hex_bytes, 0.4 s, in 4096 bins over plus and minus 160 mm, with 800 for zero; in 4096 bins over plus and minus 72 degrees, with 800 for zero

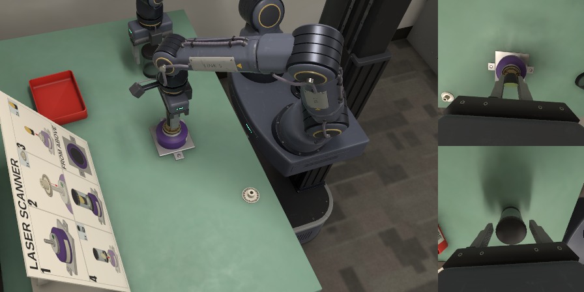R -108 944 961, 0 100 0, 89 0 46, 80. L -36 926 720, 0 100 0, -36 0 93, 27. Base. Camera 1014, 7 82 57, 100 -9 0

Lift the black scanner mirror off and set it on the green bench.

7DA80368180780581D46B8028016C2800800800FFF800800800
